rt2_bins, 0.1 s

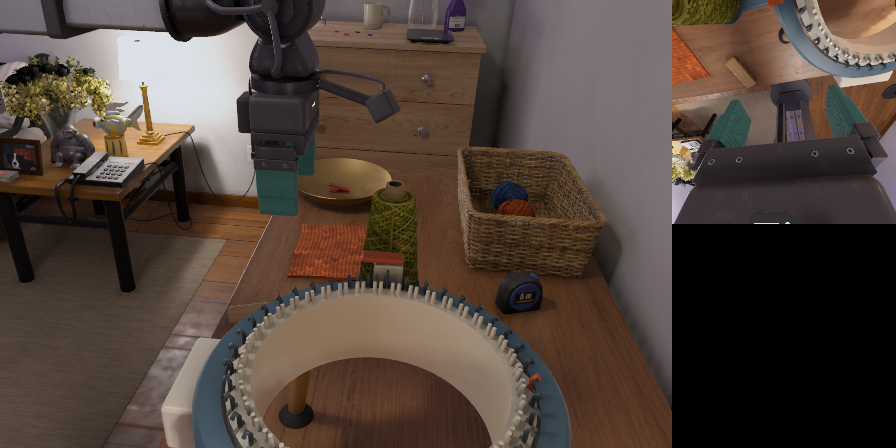R 626 -40 340, 0 0 -100, 0 -100 0, 94. Base. Camera 741 -590 591, -10 87 -47, 99 12 2

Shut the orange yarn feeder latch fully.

1 128 128 128 128 128 128 0 128 128 128
